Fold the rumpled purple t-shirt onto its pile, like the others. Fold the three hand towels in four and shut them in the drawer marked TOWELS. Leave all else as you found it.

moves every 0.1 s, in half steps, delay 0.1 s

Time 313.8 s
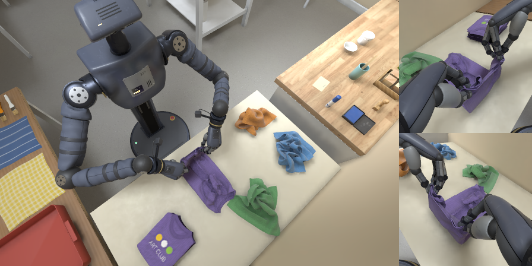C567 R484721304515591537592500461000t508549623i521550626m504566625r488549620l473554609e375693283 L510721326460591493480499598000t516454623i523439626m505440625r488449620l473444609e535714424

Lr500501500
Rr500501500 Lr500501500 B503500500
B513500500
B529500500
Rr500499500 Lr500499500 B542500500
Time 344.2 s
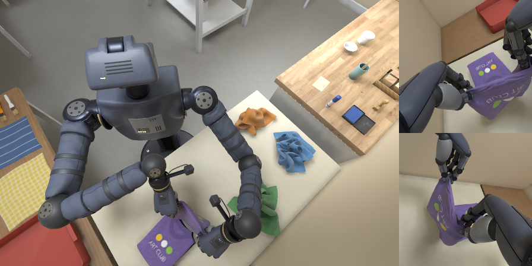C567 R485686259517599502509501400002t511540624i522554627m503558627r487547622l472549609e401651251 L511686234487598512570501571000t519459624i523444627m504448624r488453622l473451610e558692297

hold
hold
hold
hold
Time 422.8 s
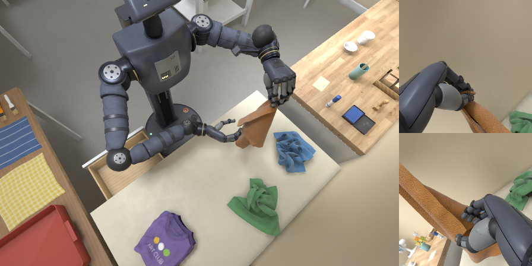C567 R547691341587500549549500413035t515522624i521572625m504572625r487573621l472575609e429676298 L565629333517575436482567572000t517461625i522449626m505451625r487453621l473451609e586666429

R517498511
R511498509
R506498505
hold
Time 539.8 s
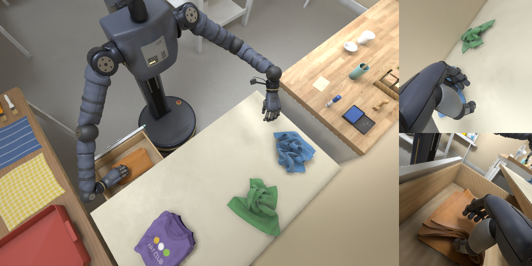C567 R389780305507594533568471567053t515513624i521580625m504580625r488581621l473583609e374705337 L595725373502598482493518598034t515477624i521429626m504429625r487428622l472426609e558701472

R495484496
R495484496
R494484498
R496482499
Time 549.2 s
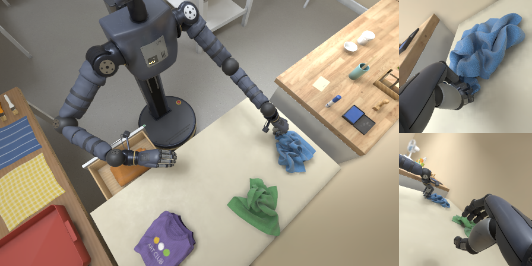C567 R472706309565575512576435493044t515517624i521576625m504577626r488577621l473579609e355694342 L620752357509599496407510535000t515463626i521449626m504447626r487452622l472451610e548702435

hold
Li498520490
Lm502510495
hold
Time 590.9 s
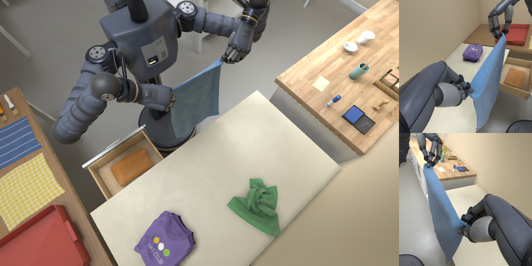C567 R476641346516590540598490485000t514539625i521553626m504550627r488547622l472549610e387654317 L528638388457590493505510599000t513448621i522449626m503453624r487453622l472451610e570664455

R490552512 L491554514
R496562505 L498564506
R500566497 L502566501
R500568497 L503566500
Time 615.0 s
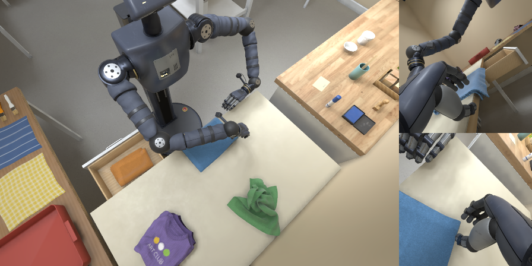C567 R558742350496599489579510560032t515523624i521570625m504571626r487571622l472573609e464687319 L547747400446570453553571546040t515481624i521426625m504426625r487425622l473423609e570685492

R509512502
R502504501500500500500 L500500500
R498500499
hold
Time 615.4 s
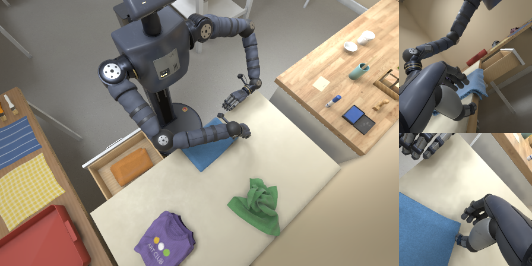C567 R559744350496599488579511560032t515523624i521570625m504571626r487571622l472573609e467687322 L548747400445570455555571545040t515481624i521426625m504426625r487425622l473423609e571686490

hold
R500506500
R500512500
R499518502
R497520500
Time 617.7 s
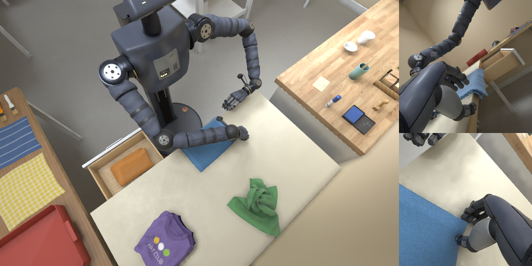C567 R559752350496599488579510560032t515523624i521569625m504571626r487571622l472573609e467692324 L548747400445571455555571545040t515481624i521426625m504426625r487425622l473423609e571686490

Rt500504500i500496500m500494499r500495500l500495500
Rt500505500
Ri500495500m500494500r500495500l500495500
Rt500505500i500495500m500495500r500495500l500495500
R498504499t500505500i500495500m500495500r500495500l500495500
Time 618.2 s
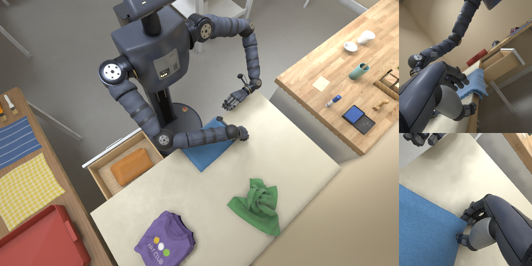C567 R559752350496599488579510560023t515526624i521565625m504564625r487565622l472567609e467692324 L548747400445571455555571545040t515481624i521426625m504426625r487425622l473423609e571686490

R498506499t500505500i500495500m500495500r500495500l500495500
Rt500506500i500495500m500495500r500495500l500495500
Rt501507500i500495500m500495500r500495500l500495500
Rt501503499i500494500m500495500r500495500l500495500
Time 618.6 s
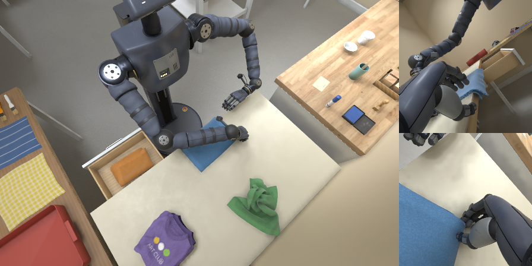C567 R559752350496599488579510560015t514529625i521560626m504558625r487558622l472561609e467692324 L547747400445571455555571545040t515481624i521426625m504426625r487425622l473423609e571686490

Ri500493500m500495500r500495500l500494500
Ri500493499m500495500r500494500l500494500
Ri500492499m500495500r500494500l500494500
Ri500494499m500495500r500494500l501494500
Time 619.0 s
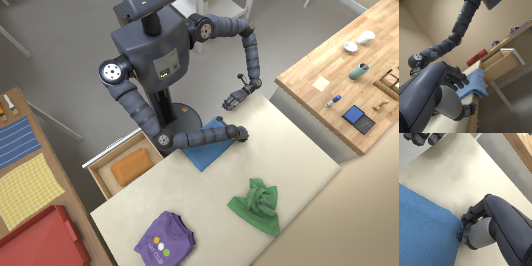C567 R559752350496599488579511560009t515529625i521553626m504552625r487552622l472554609e467692324 L548747400445571455555571545040t515481624i521426625m504426625r487425622l473423609e571686490

Rt500504500i500495499m500497500
Rt502519495i499492497m500496498
R500506497t504533488i498485493m501493496
Rt505539482i498481491m501491495
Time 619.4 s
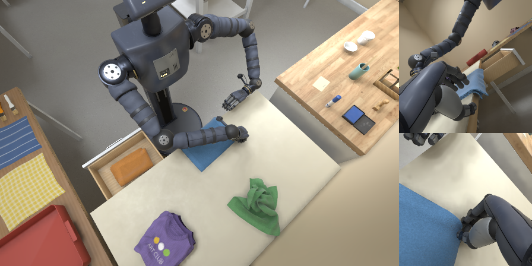C567 R559753350496599488579511560000t514533624i521549625m504546624r487547622l473549609e467692324 L548747400445571455555571545040t515481624i521426625m504426625r487425622l473423609e571686490

R500506500i497480490
Rt506533484m500493497
Ri497479489m500493496
R501506498i497479489
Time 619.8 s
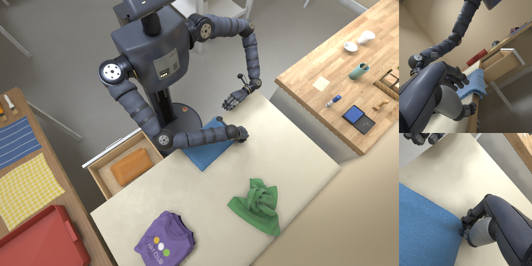C567 R559753350496599488579511560000t513538623i521549625m505544624r487547622l473549609e467692324 L547747400445571455555571545040t515481624i521426625m504426625r487425622l473423609e571686490

R501508498t506533483i497478489
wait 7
R498506499
hold
hold
R501500498501500498500
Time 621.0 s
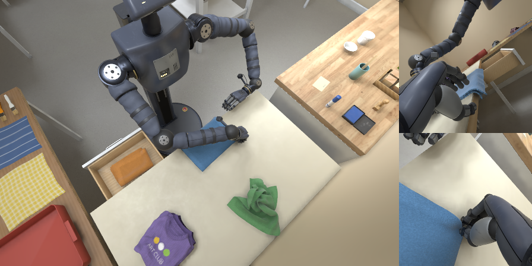C567 R559753350496599488579510560000t512539623i522549625m503544623r487547622l473549609e467692324 L548747400445571455555571545040t515481624i521426625m504426625r487425622l473423609e571686490

R503496497504502495500
R504492495506504492500m502493496
R504488495509504489500
R505488494509502489500t507526486
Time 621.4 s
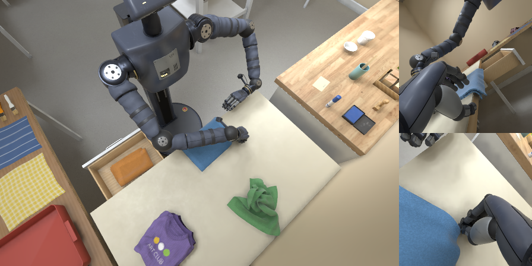C567 R560752350500600491580505559000t512545621i521545624m503547625r487547622l473549609e465693323 L548747400445570455555571545040t515481624i521426625m504426625r487425622l473423609e571686490

R511492493506502489500
R514496493505502491500
R514498493505502494500
R514498493504500495500t507526486
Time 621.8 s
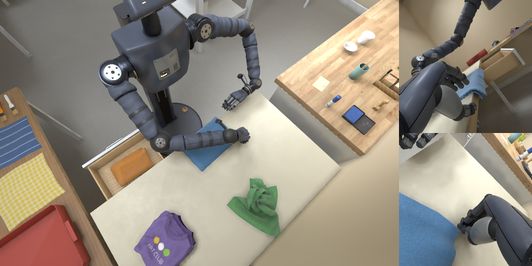C567 R562750348507600496581497558000t513545621i521545624m504547625r487547622l473549609e463694322 L548747400445570455555571545040t515481624i521426625m504426625r487425622l473423609e571686490

R515500494504500495500
R516500493504500495500
R515500494502502494500
R514500493501502496500
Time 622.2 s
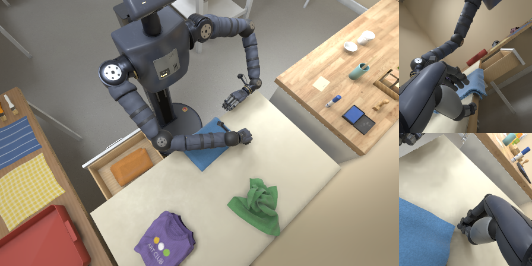C567 R566750347510599499581492558000t513545621i521545624m504547625r487547622l473549609e465695324 L548747400445571455555571545040t515481624i521426625m504426625r487425622l473423609e571686490

R511500493
R509498495501500498500t505516493i498491495m501497496r500504500l499502500
R507500498t503510496i500496498m500499498l500504500
R503500500501500498500t504511494i501494497m500498498l500504500
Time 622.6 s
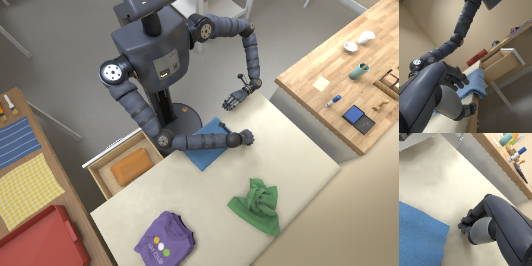C567 R568750346512599500582490557000t511545621i519547624m503549625r487549622l473550609e466695325 L548747400445571455555571545040t515481624i521426625m504426625r487425622l473423609e571686490

Rt503503498i503497499m500499499
Rt501494501i500503501m500501500
hold
Rt500495501i500502501m500501501
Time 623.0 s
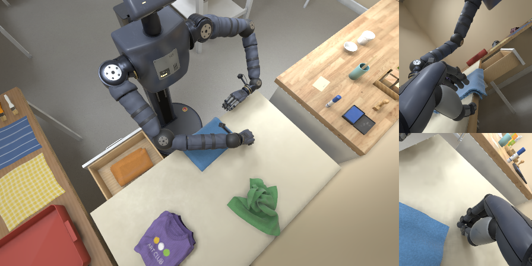C567 R569750346513599500581490557000t513543621i523549625m503550625r487551622l473553609e466695326 L548747400445571455555571545040t515481624i521426625m504426625r487425622l473423609e571686490

R497494500499500502500t500493501i501505501m500505501r500505500l499505500
R496488502497498503500t501487502i501515502m500514501r500514501l499512500
R495482503496496507500t501484502i500519501m500518501r500518501l500516500
R493478505495496509500t501487501i500518500m501515500r500511499l499513500
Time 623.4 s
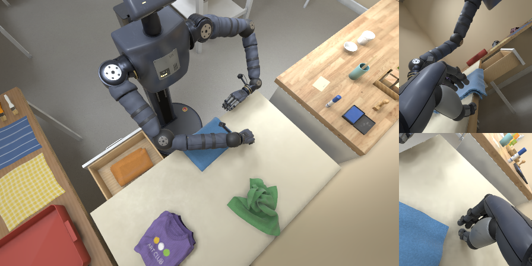C567 R568748346511599499581492558011t513532623i523557627m503560626r487560623l472561609e466695325 L548747400445571455555571545040t515481624i521426625m504426625r487425622l473423609e571686490

R491478505495496509500i499507498r500508499l500509500
R485484506495496512500i499504498m501502499
R481490508494496513500i499502499l501502500
R480496512493496512500t501501501i499501499
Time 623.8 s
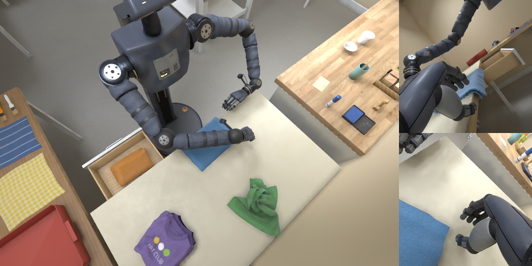C567 R565744347503600496580501560033t514523624i522570626m504571626r487571622l472573610e468691324 L548747400445570455555571545040t515481624i521426625m504426625r487425622l473423609e571686490

R478500511494498511500t501501501
R478500508494498511500
R478502508495498509500
R482502509496498507500
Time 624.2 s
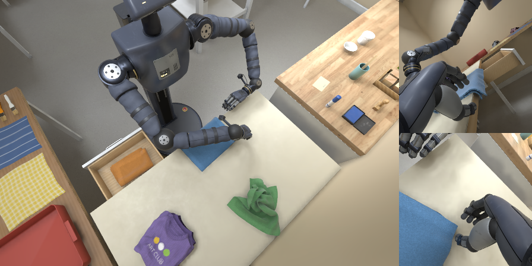C567 R560744349495599491578510562032t515523624i521570625m504570625r487571622l473573609e468689323 L548747400445570455555571545040t515481624i521426625m504426625r487425622l473423609e571686490

R486502507496498505500e499490494
R491500505497498503500
R495500503
hold
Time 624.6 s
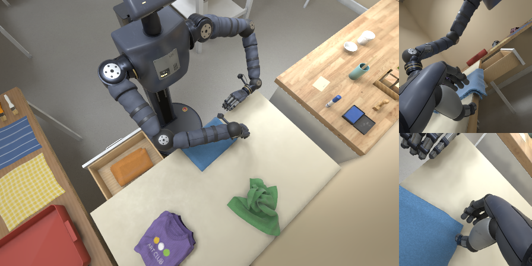C567 R557745350492599488577514562032t515523624i521570625m504570625r487571622l473573609e468687322 L548747400445570455555571545040t515481624i521426625m504426625r487425622l473423609e571686490

hold
hold
R497504500
R496508502501500498500
R496514502504502495500
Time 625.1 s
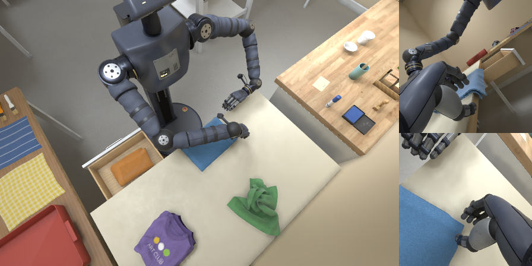C567 R557745351492599489577514563032t515523624i521570625m504570625r487571622l473573609e468687322 L548747400445570455555571545040t515481624i521426625m504426625r487425622l473423609e571686490

R496516502504502495500
R496518502503502497500
R496518502503502497500
R497518503
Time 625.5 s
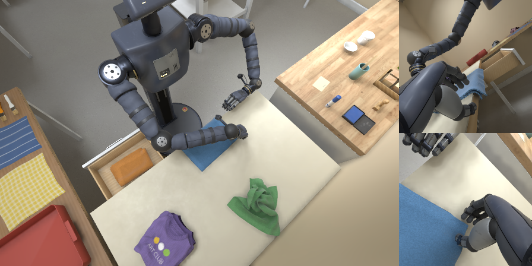C567 R557749351495599491578510562032t515523624i521570625m504570625r487571622l473573609e465690321 L548747400445571455555571545040t515481624i521426625m504426625r487425622l473423609e571686490

R499518502
R500514500
R500508500
hold
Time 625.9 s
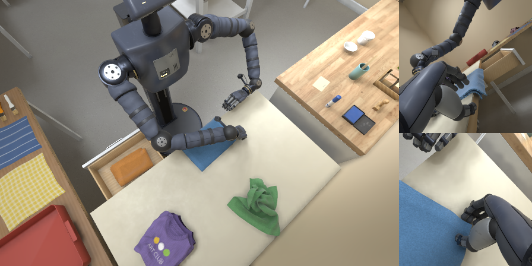C567 R556752351495600492578509561032t515523624i521570625m504570625r487571622l473573609e465692322 L548747400445571455555571545040t515481624i521426625m504426625r487425622l473423609e571686490

hold
R503502497
R508502494
R512502492
R512502492
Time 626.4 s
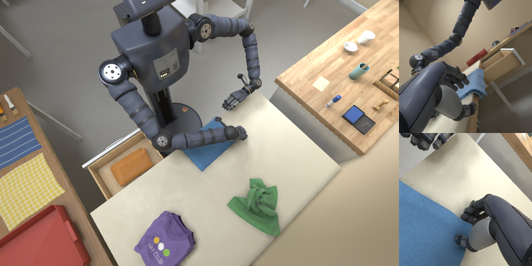C567 R557752351495600492578509561032t516523625i521570625m504570625r487571622l473573609e465692323 L548747400445571455555571545040t515481624i521426625m504426625r487425622l473423609e571686490

R512500492
R512500492
R510502490t498501500
R510502490
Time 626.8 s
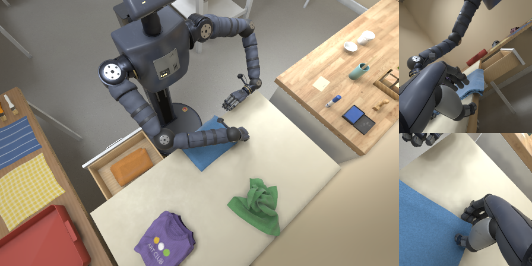C567 R560752349495600492578509561032t516523625i521570625m504570625r487571622l473573609e468692324 L548747400445571455555571545040t515481624i521426625m504426625r487425622l473423609e571686490

R510500490
R511500493t498501499
hold
hold
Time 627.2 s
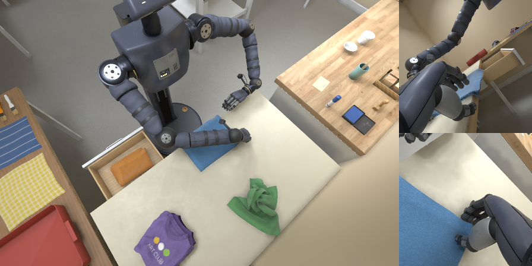C567 R562752348495600492578509561032t515523624i521570625m504570625r487571622l473573609e469691326 L548747400445571455555571545040t515481624i521426625m504426625r487425622l473423609e571686490

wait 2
R500502500
R501504498t500501500
R501506498
R498508499t500501501
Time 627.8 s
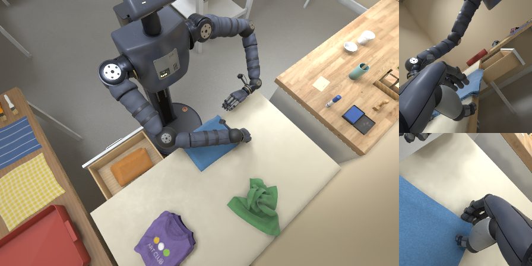C567 R562752347495600492578509561032t515523624i521570625m504570625r487571622l473573609e470691326 L548747400445571455555571545040t515481624i521426625m504426625r487425622l473423609e571686490

hold
hold
Ri500501501
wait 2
Rt500506500i500494500m500495500r500494500l500496500
R498508499
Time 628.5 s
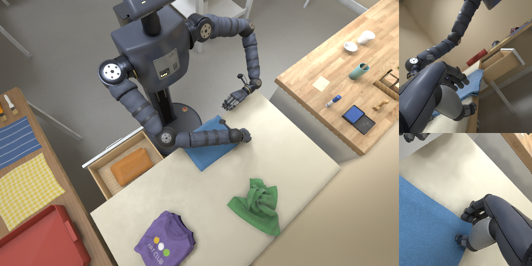C567 R562752348495600491578509561031t515524625i521570626m504570625r487571622l473573609e470691326 L547747400445571455555571545040t515481624i521426625m504426625r487425622l473423609e570686490

R498506499t500507500i500493500m500495500r500494500l500495500
Rt500502499i500493500m500495500r500494500l500495500
Ri500493500m500495500r500494500l500495500
Rt500502499i500492499m500494500r500494500l500494500
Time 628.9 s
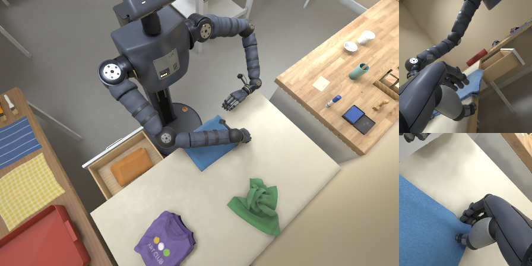C567 R562752347495599491578509561024t515525625i521563626m504564626r487564622l473567610e470691326 L547747400445571455555571545040t515481624i521426625m504426625r487425622l473423609e570686490

R500506500i500492499m500494500r500494500l500494500
Rt500502500i500492500m500494500r500494500l500494500
Ri500493499m500494499r500494500l500494500
R498508499i500491498m500494500r500494500l500494500
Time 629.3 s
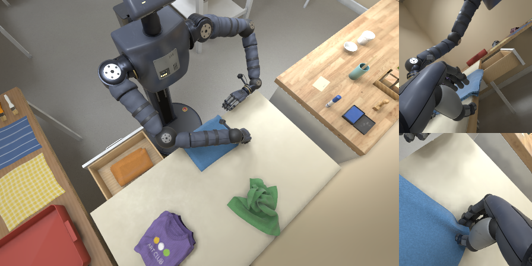C567 R562752348495599491578509561018t515524625i521556627m504557626r487556622l472560610e470691326 L547747400445571455555571545040t515481624i521426625m504426625r487425622l473423609e571686490

R498508499m500494500r500494500l500494500
Ri500497499m500495500r500495499l500494500
Rt500508499i499496499m500498499l500495499
R500506497t502523494i498488495m500495497
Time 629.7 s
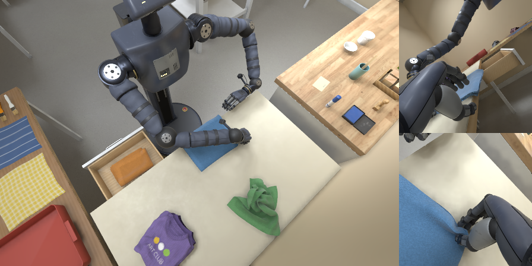C567 R562752348495599491578509561012t515523625i522550626m504551626r487549622l472552610e470691326 L548747400445571455555571545040t515481624i521426625m504426625r487425622l473423609e570686490

Rt504536487i497482491m501492495
Rt505540483i497479489m501490494
R500508500m501491495
hold
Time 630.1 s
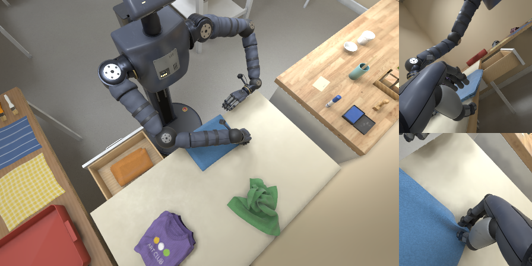C567 R562752347495599491578509561003t515531624i522549625m504549625r487547621l472549609e470691326 L548747400445571455555571545040t515481624i521426625m504426625r487425622l473423609e571686490

Rm501490495
Rt504535484
hold
Rt505536484m503490495
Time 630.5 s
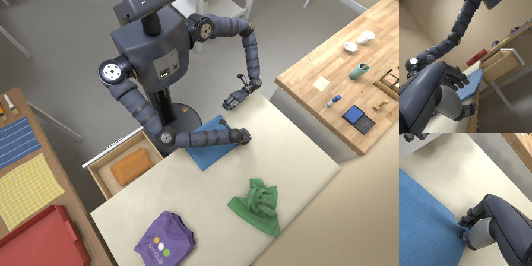C567 R562752347495600491578509561002t515532623i521549625m502548625r487547621l472549609e470691326 L547747400445571455555571545040t515481624i521426625m504426625r487425622l473423609e571686490

hold
hold
Ri497478489
R500508500m503489495
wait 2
Rt504536483
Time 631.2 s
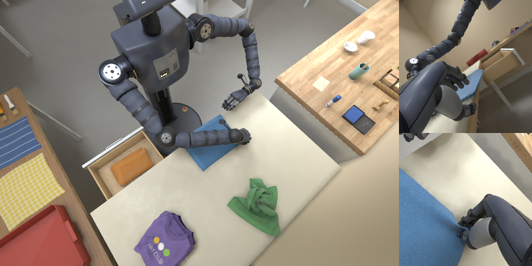C567 R562752347495599491578509561001t515532624i521549625m504548626r487547621l472549609e470691326 L547747400445571455555571545040t515481624i521426625m504426625r487425622l473423609e571686490

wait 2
R499506502501498498500 L498504496500498500500
R497506503 L494506492500496500500
R496504505503498500500 L490508490500494500500
R496502505504498498500 L489510488501494498500
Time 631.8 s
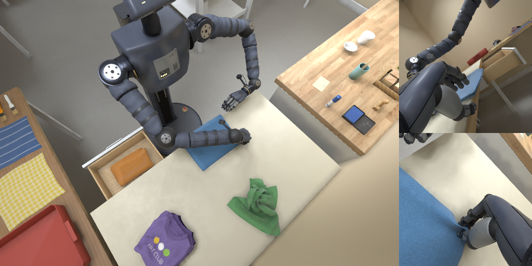C567 R562752348496600492578508562001t515532624i521549625m505548626r487547621l472549609e469692326 L546748398447571453554571546040t515481624i521426625m504426625r487425622l473423609e570687490

R495500506503496497500 L487512487502494501500
R495500506503496497500 L486512486502492501500
R495498506 L487512487500492500500
R496496505504498498500 L487510487498492499500
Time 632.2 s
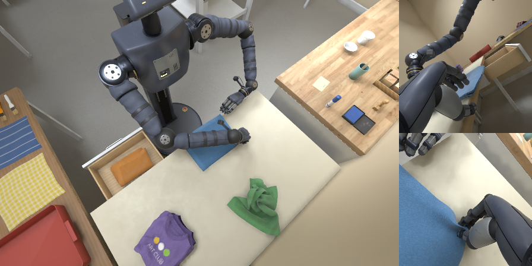C567 R561752349498600493576506564001t515533624i521550625m505548626r487547621l472549609e468692325 L544751396449571452551570549040t515481624i521426625m504426625r487425622l473423609e570689490

R496498505 L487510487500492500500
R496498505503498497500 L489510488500494500500
R497498503 L492508491500496500500
R499498502501498498500 L494504495
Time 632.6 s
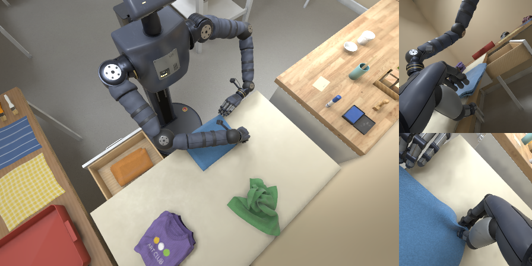C567 R561751350500600495576503565001t515533624i521550625m505548626r487547621l472549609e467693325 L542753393451571449549571551040t515481624i521426625m504426625r487425622l473423609e568691490

R499498502 L497502497500498500500
hold
hold
hold
L495502496
